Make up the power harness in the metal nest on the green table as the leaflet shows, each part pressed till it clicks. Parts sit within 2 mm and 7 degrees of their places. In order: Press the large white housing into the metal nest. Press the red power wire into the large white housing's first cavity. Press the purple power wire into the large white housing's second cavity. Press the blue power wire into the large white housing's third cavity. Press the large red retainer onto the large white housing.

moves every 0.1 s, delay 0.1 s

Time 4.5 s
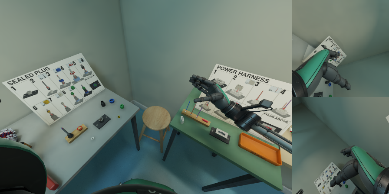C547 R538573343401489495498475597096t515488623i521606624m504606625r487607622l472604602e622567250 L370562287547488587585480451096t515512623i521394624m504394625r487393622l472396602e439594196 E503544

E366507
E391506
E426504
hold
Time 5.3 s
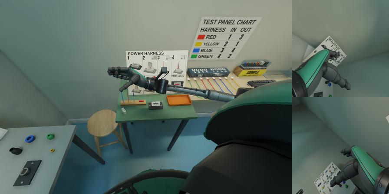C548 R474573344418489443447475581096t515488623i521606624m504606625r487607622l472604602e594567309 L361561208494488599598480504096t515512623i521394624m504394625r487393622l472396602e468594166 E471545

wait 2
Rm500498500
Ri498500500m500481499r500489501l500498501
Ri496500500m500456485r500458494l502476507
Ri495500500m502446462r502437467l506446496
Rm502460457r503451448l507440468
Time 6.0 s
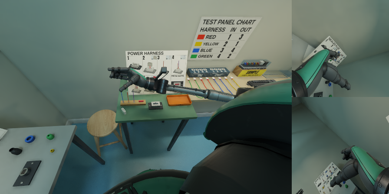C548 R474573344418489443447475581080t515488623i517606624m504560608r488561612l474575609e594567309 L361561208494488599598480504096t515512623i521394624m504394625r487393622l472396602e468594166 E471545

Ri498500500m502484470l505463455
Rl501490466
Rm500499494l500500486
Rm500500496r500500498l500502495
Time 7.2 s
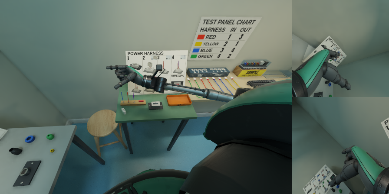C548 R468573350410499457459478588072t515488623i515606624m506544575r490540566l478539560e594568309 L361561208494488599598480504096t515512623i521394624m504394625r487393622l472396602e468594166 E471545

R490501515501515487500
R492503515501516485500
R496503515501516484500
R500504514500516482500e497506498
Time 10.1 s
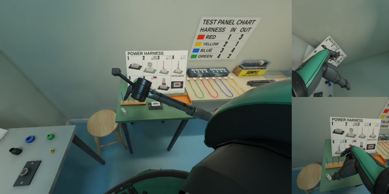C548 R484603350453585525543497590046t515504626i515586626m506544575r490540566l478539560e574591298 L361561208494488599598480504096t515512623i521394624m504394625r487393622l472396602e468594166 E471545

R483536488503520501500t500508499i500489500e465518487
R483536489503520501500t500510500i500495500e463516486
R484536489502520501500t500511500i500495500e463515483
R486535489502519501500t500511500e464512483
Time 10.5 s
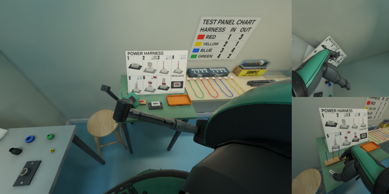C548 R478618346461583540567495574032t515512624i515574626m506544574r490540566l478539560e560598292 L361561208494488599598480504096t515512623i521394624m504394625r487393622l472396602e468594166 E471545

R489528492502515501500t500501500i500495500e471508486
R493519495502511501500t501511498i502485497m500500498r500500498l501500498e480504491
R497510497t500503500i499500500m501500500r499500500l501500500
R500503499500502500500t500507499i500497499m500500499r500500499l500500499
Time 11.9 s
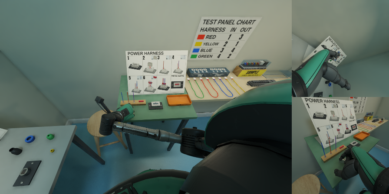C548 R477628343469581549580494559020t515522624i515571625m506544574r490540566l479539560e553600288 L361561208494488599598480504096t515512623i521394624m504394625r487393622l472396602e468594166 E471545

R528498502
R525501502
R518502501
R509502500
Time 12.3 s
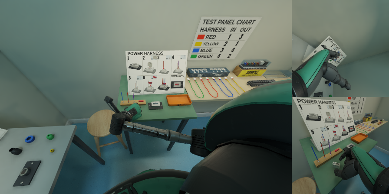C548 R486628344470581550580493559020t515522624i515571625m506544574r490540566l479539560e562600287 L361561208494488599598480504096t515512623i521394624m504394625r487393622l472396602e467594166 E471545

hold
R500500500
hold
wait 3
R499502505
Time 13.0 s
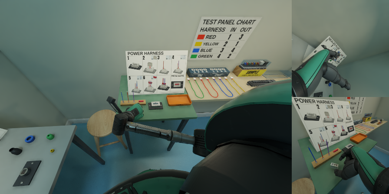C548 R487628344470581550580493559020t515522624i515571625m506544574r490540566l479539560e563600287 L361561208494488599598480504096t515512623i521394624m504394625r487393622l472396602e467594166 E471545

R499504510
R499510514
R498516515e497498505
R499519512e497499504
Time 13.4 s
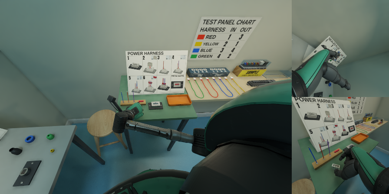C548 R487631348470581550580493559020t515522624i515571625m506544574r490540566l479539560e562599288 L361561208494488599598480504096t515512623i521394624m504394625r487393622l472396602e468594166 E471545

R500517506e498500501
R500512501
R500507500
hold
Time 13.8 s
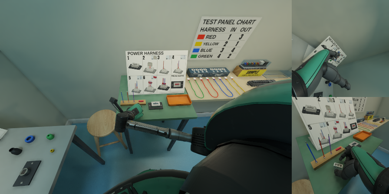C548 R486637350470581550580493559020t515522624i515571625m506544574r490540566l479539560e561599288 L361561208494488599598480504096t515512623i521394624m504394625r487393622l472396602e468594166 E471545

hold
hold
Rt500505500i500496500
hold
Rt500505500i500495500
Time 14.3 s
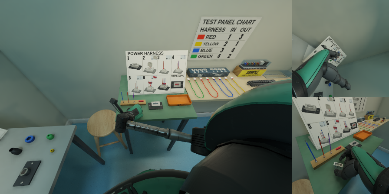C548 R486638350470581550580493559017t515525624i515570625m506543574r490540566l479539560e562599288 L361561208494488599598480504096t515512623i521394624m504394625r487393622l472396602e468594166 E471545

Rt500504500i500495500
Rt500504500i500495500
Rt500504500i500495500
Rt499504500i500495500
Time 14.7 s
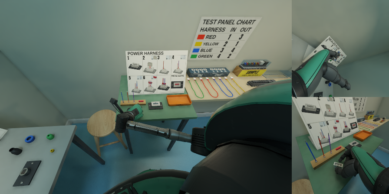C548 R486638350470581550580493559009t516530624i516564625m506544574r490540566l479539560e562599288 L361561208494488599598480504096t515512623i521394624m504394625r487393622l472396602e468594166 E471545

Rt499504500i500495500
Rt499504500i500495500
Rt500503500i500498500
Rt501504498i501495498m500500499r500500499l500500499
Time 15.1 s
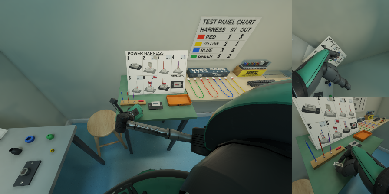C548 R486638350470581550580493559003t515534625i516559626m506544574r490540566l479539560e562599288 L361561208494488599598480504096t515512623i521394624m504394625r487393622l472396602e468594166 E471545

Rt501508497i501491497m500500497r500500497l500500497
Rt501511496i502489496l501500497
Rm500500497r500500497
R500498500t501511497m500500497r500500497l501501497
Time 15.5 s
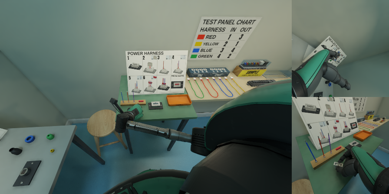C548 R486638350470581550580493559001t515535624i516557625m506544572r490540563l479539557e562599288 L361561208494488599598480504096t515512623i521394624m504394625r487393622l472396602e468594166 E471545

R500494500m500500497
R500488500m500500497r500500497l500500498
R500481500m500500497r500500497l500500498
R500480500
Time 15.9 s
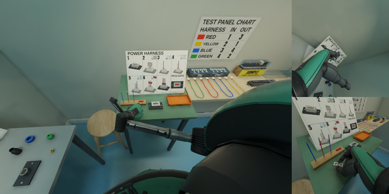C548 R486635350470581550580493559001t515535624i516557625m507544568r490540560l479540554e562599289 L361561208494488599598480504096t515512623i521394624m504394625r487393622l472396602e468594166 E471545

R500484500m500500497r500501497l500501498
R500491500
hold
R500499500t502511497m500501498r499501499l500501499
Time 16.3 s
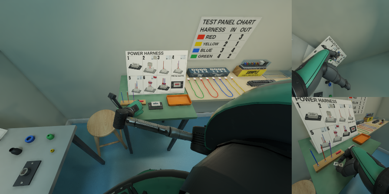C548 R486629350470581550580493559001t515535624i516557625m507544565r490541557l478541552e562599289 L361561208494488599598480504096t515512623i521394624m504394625r487393622l472396602e468594166 E471545

hold
hold
Rr500502499
hold
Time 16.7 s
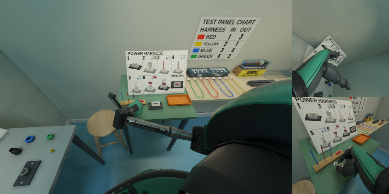C548 R486629350470581550580493559001t515535624i516557625m507545563r490543556l478542551e562599289 L361561208494488599598480504096t515512623i521394624m504394625r487393622l472396602e468594166 E471545

hold
R505498502500497500500
R511497505500493500500
R520496508500488500500e537488507
R526496510500483500500e549481509
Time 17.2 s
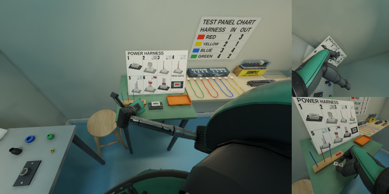C548 R490628352466581547575493566001t515535624i516557625m507545563r490543556l478542551e570597290 L361561208494488599598480504096t515512623i521394624m504394625r487393622l472396602e468594166 E471545

R530496512500481500500e555475508
R531498512500480500500e555469506
R530499512500480500500e553463506
R530500512500480500500
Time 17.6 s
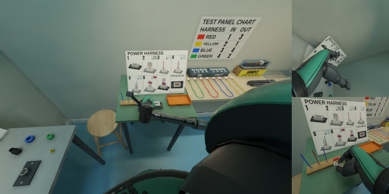C548 R502627356454581537554492584001t515535624i516557625m507545563r490543556l478542551e591585293 L361561208494488599598480504096t515512623i521394624m504394625r487393622l472396602e467594166 E471545

R530500512499480499500
R531500513499480499500
R530501513500480500500
R530502514500480500500
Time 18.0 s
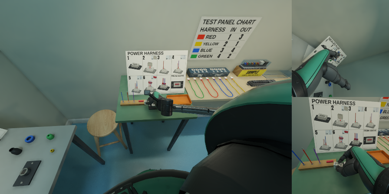C548 R513627361447582522528492596001t515535624i516557625m507545563r490543556l478542551e607565296 L361561208494488599598480504096t515512623i521394624m504394625r487393622l472396602e467594166 E471545

R529503513500480500500
R527504512499481500500
R521505509499485500500
R515504507500489500500
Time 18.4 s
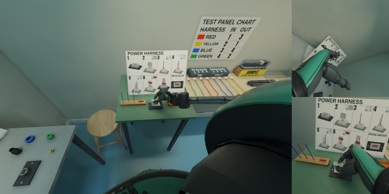C548 R524629365443582507503493600001t515535624i516557625m507545563r490543556l478542551e613550298 L361561208494488599598480504096t515512623i521394624m504394625r487393622l472396602e467594166 E471545

R507503503
R502501501500498500500
R500500500
hold
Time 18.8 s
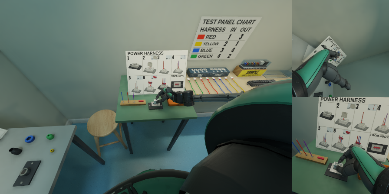C548 R526630366443582504497493600001t515535624i516557625m507545563r490543556l478542551e613548298 L361561208494488599598480504096t515512623i521394624m504394625r487393622l472396602e468594166 E471545

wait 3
R499500499501501499500
R498500498502501497500
R496500497503501495500
R496501497503501494500
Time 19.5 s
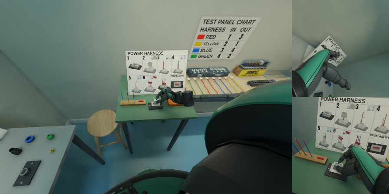C548 R525630365445583506498491600001t515535624i516557625m507545563r490543556l478542551e613549298 L361561208494488599598480504096t515512623i521394624m504394625r487393622l472396602e467594166 E471545

R497502498502501496500
R499503499
R500503499500500502500
R501504500498500504500
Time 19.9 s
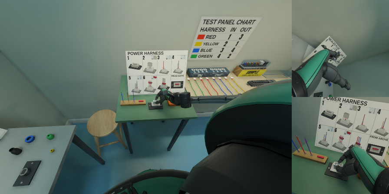C548 R524631365449586509499489599001t515535624i516557625m507545563r490543556l478542551e613551298 L361561208494488599598480504096t515512623i521394624m504394625r487393622l472396602e468594166 E471545

R501504501497500505500
R502503502496500505500
R502503501497500504500
R501503501
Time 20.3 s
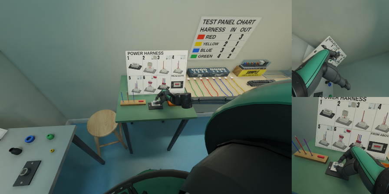C548 R525632365443582505499493600001t515535624i516557625m507545563r490543556l478542551e613551297 L361561208494488599598480504096t515512623i521394624m504394625r487393622l472396602e467594166 E471545

hold
hold
hold
hold
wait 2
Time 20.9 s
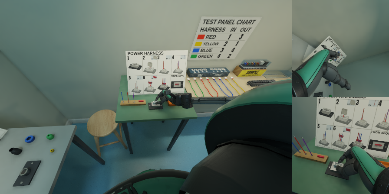C548 R525633365443582505499493600001t515535624i516557625m507545563r490543556l478542551e612552297 L361561208494488599598480504096t515512623i521394624m504394625r487393622l472396602e467594166 E471545

hold
R500501500t502515495i502486495
R500503500t502516494i502485494
R500505500t502517494
R500506500
R500505500
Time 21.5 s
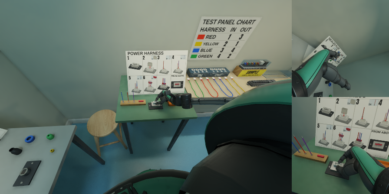C548 R525635365443582505499493600001t515535624i516557625m507545563r490543556l478542551e612554297 L361561208494488599598480504096t515512623i521394624m504394625r487393622l472396602e467594166 E471545

R501505500
R500506500
R500506500
hold
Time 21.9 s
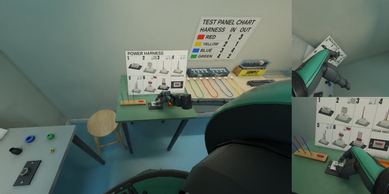C548 R525635365442582505499493600001t516535624i516557625m507545563r490543556l478542551e612554297 L361561208494488599598480504096t515512623i521394624m504394625r487393622l472396602e467594167 E471545

hold
R500504500
R500503500
R500500500
R500498500
R500497500
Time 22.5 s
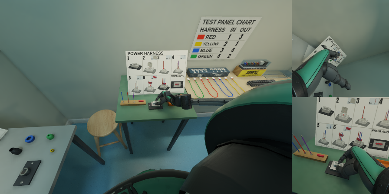C548 R525635365443582505499493600001t516535624i516557625m507545563r490543556l478542551e612554297 L361561208494488599598480504096t515512623i521394624m504394625r487393622l472396602e467594166 E471545

R500497500
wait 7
Rt501509497i501492497
Rt501500500i500499500
Rt500499500i500501500
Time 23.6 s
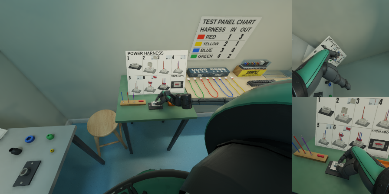C548 R525634365443582505499493600002t515535624i516558625m507545563r490543556l478542551e612553297 L361561208494488599598480504096t515512623i521394624m504394625r487393622l472396602e467594166 E471545

Rt500499500i500501500
Rt501499500i500502500
Rt500498500i499503500
Rt500493500i499508500m500498503r500498504l501498502
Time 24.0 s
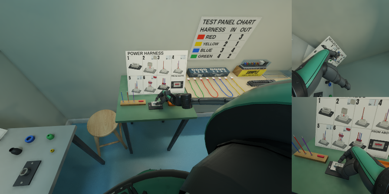C548 R525634365443582505499493600006t515532624i516560625m507545563r490543556l478542551e612553297 L361561208494488599598480504096t515512623i521394624m504394625r487393622l472396602e467594166 E471545

R500500500m500498505l501497503
Rm500499508r500498507l500498505
Ri500502500
Rm500500504r500500504l501500503
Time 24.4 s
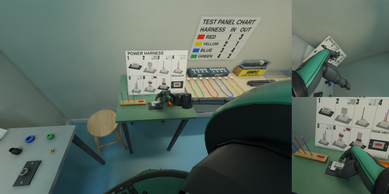C548 R525634365443582505499493600014t514526624i515568625m507543571r490541563l478539556e612553297 L361561208494488599598480504096t515512623i521394624m504394625r487393622l472396602e467594166 E471545

Rr500500502l501500502
Rm499500502r500500502
Rl500500502
Rm500501502r500500501
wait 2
R500496500
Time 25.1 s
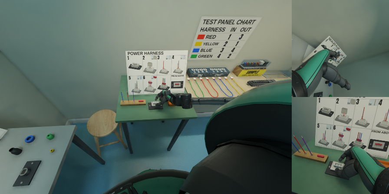C548 R525634365443582505499493600015t514526624i515568625m507544574r490541566l479539559e612553297 L361561208494488599598480504096t515512623i521394624m504394625r487393622l472396602e467594166 E471545

R499491498499502500500t501503500i500497500
R495488494499506500500i500497499
R491487490499511501500t501509498i501492498m500500498r500500499l500500499
R486489487499516501500t500501500i500499500m499500500r500499500l501500500e498508499
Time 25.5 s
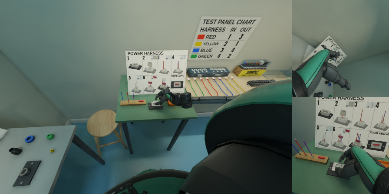C548 R523630363443582509507494600009t515530624i516564624m507544574r490541565l479539559e613551297 L361561208494488599598480504096t515512623i521394624m504394625r487393622l472396602e467594166 E471545

R482491487499519501500t500505499i500495499m500500499r500500499l500500499
R479493488499519501500t499497501i499502501m500500501r500500501l500500501
R478496488499519501500t500502500i500498500
R477498490499520500500t500497501i500502501
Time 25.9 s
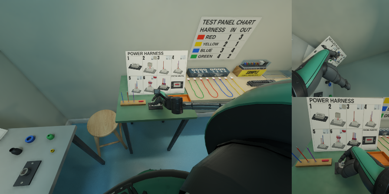C548 R516627359446581522533496594007t515531624i515563625m506544574r490540566l478539559e609563295 L361561208494488599598480504096t515512623i521394624m504394625r487393622l472396602e468594166 E471545

R476499491499520500500
R475499492499520501500
R475500492499520501500
R475500493500520500500
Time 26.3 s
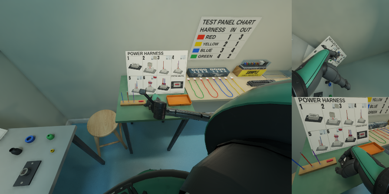C548 R506627356453581536559499581009t515529625i516564625m506544574r490540566l478539560e595583292 L361561208494488599598480504096t515512623i521394624m504394625r487393622l472396602e468594166 E471545

R475500495500519500500e452533499
R474501496500519500500e450527500
R474502496500520501500e448523499
R474502497500520500500
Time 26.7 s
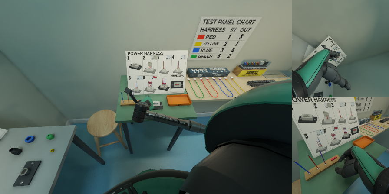C548 R496627354464581547579499562009t515529625i516564625m506544574r490540566l478539560e574595291 L361561208494488599598480504096t515512623i521394624m504394625r487393622l472396602e468594166 E471545

R475503499501520500500
R475503501501520500500
R475504503501520500500e443507491
R476505506500519500500e444502492
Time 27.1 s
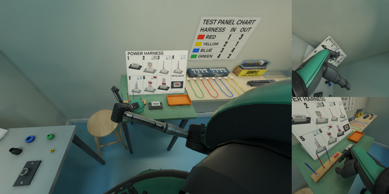C548 R487628355479580556593499537009t515529625i516564625m506544574r490540566l478539560e552599290 L361561208494488599598480504096t515512623i521394624m504394625r487393622l472396602e468594166 E471545

R478506508500519501500
R483505513500518501500
R487505516500516500500
R493504518500510500500
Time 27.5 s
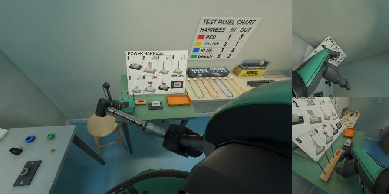C548 R480631360493580559599499512009t515529625i516564625m506544574r490540566l478539560e532596290 L361561208494488599598480504096t515512623i521394624m504394625r487393622l472396602e468594166 E471545

R496503517500505500500
R499501514
R500500510
hold
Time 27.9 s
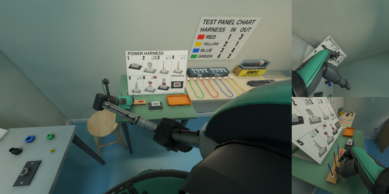C548 R479632365496580560600499508009t515529625i516564625m506544574r490540566l478539560e527592293 L361561208494488599598480504096t515512623i521394624m504394625r487393622l472396602e468594166 E471545

R500500502
hold
R500500500
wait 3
R500500502
R501500503
